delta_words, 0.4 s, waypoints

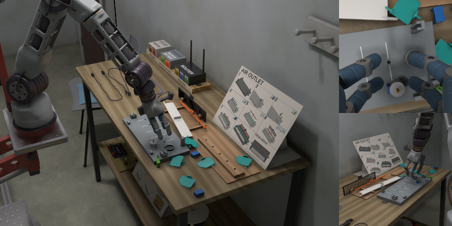R -40 904 1340, 31 95 0, 31 -10 -94, 35, tips 18 -26 147, 18 25 147, -18 25 147, -18 -25 147. Base. Camera 980, -1 52 85, 100 1 0

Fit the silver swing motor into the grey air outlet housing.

R left 16 up 5 tipnear 4 ccw 30 tipleft 8 open 6t500497500i500504500m500503500r500497500 B500500500
